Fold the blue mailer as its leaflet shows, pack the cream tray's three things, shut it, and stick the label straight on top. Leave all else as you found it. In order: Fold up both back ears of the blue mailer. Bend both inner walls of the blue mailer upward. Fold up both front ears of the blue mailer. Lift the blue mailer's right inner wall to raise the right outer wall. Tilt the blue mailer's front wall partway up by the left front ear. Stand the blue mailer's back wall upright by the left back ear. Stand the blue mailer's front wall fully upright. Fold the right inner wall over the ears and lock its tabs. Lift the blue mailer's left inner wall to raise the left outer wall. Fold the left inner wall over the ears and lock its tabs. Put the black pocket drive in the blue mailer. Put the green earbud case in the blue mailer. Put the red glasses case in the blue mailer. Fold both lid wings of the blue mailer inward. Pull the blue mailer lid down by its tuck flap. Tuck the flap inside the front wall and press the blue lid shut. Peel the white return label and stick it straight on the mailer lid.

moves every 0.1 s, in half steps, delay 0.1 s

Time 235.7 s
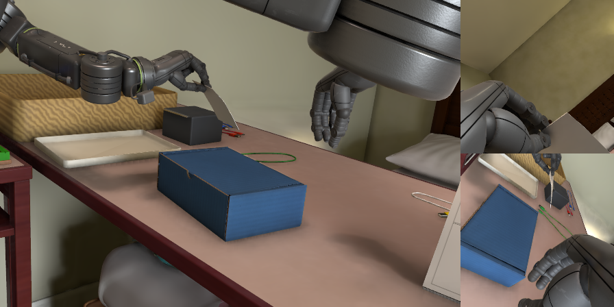C516 R537538418500600500467500595020t513523605i517556605m503556606r490556602l477558592e524496327 L490534482567553552458585468000t513464603i521458605m506456604r491464547l481465542e385513493

L567498343500508502500e566634372
L561498353500508500500e558620358
L551498377500506500500e544592370
L537498407498506500500e531564394
L520498445
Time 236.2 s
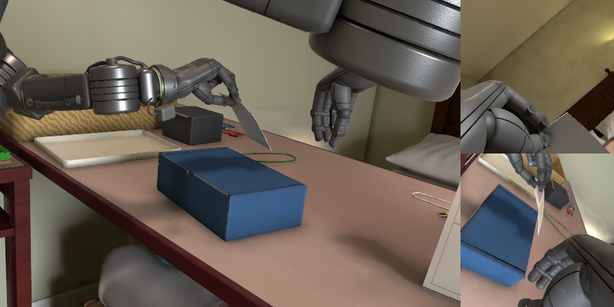C516 R537538418500600500467500595020t513523605i517556605m503556606r490556602l477558592e524496327 L503534452569554548455584469000t513464603i521458605m506456604r491464547l481465542e398539468

L509500475
hold
hold
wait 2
Lt505476486i494516491
hold
